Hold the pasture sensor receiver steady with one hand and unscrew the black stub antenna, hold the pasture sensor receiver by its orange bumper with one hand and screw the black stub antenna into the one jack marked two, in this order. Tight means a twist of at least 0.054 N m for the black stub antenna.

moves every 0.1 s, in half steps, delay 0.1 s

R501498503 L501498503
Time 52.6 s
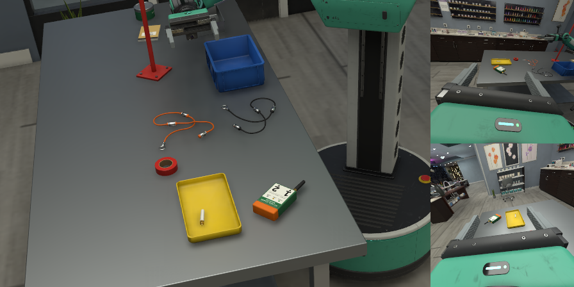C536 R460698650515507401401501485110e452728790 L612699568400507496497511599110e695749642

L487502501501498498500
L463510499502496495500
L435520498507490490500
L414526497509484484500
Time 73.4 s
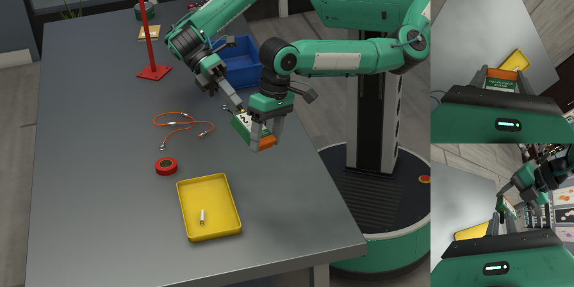C536 R487714586553547429493420441016e448725710 L499726563478596480434470431065e591700616

R502498501558550423500
R504496502558552423500
R504498502558552423500
R504498502558550423500
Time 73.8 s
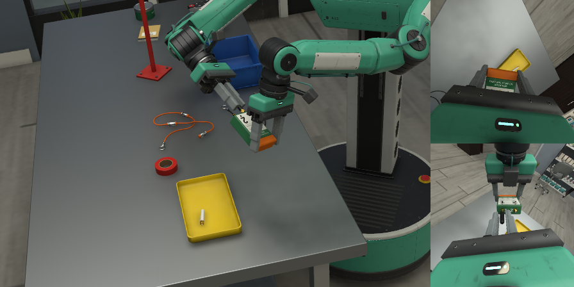C536 R487714586554546430433473431016e449725710 L499726563478596480434470431065e591700616

R502496501558550423500
R502496501560550424500
R504496502559550426500e506506492
R504498502559552426500
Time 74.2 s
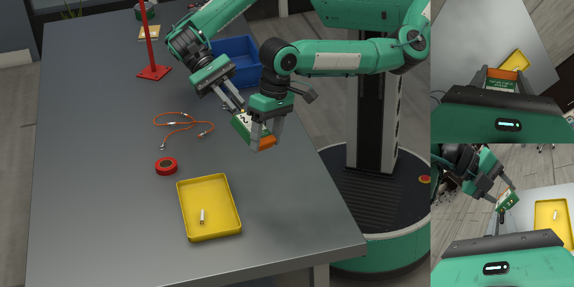C536 R487714586554546430417543464016e449726709 L499726563478596480434470431065e591700616

R504498502558552423500
R504496502558552423500
R504498502558550423500
R504498502558550423500
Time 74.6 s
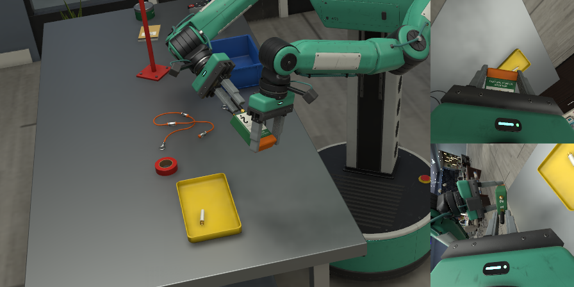C536 R487714586554546429454586521016e449726709 L499726563478596480434470431065e591700616

R504498502560550424500
R504498502560552424500
R504498500560552424500
R504498500558550423500
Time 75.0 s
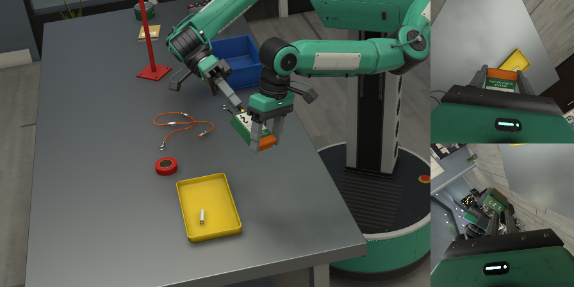C536 R487714586554546429521574564016e449726709 L499726563478596480434470431065e591700616

R504498500558550423500
R504498502560552424500
R504498502560552424500e509508491
R504498500558550423500
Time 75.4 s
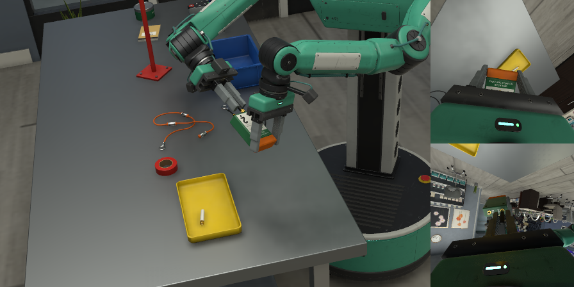C536 R487714586553546429575514565016e450727709 L499726563478596480434470431065e591700616

R504500500544538441500
R502498501521520472500
hold
hold
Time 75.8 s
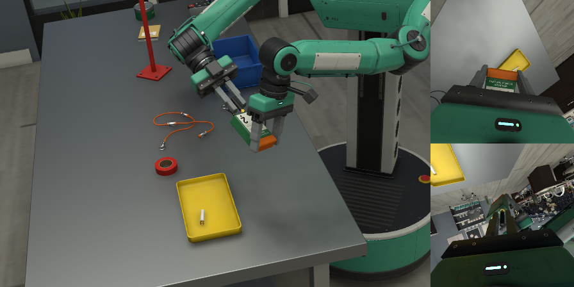C536 R488714586553546429584480550016e450728709 L499726563478596480434470431065e591700616

R502496501500498500484
hold
hold
R504498502
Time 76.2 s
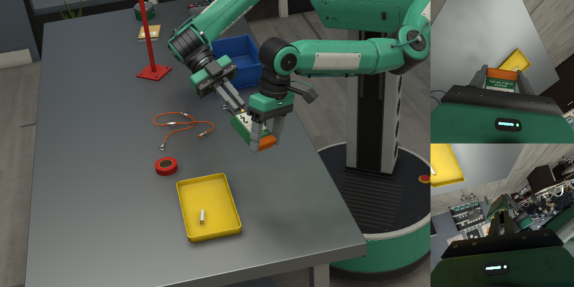C536 R487714586554546430584479551008e450728708 L499726563478596481434471431065e591700616

R504498502486490518500
R504498502463470549500
R502498501447454570500
R502498501442450577500
